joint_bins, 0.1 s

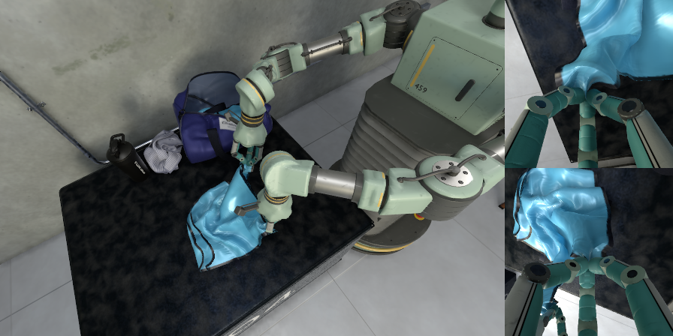R joints 72 32 -56 90 110 -128 -73, 601 -198 225, 23 4 -97, -95 24 -22, 0, tips 0 -9 145, 6 4 146, -8 2 148. L joints 90 0 -96 50 -120 95 -51, 643 -11 177, 13 -2 -99, 29 -96 6, 0, tips 0 5 147, 9 -7 147, -4 -4 148. Torso joints 215. Camera 766 204 834, -22 -50 -83, -85 52 -9

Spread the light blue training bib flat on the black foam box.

127 126 136 124 111 136 111 75 128 128 128 128 128 128 128 128 128 132 132 130 135 123 120 136 91 128 128 128 128 128 128 128 128 128 128
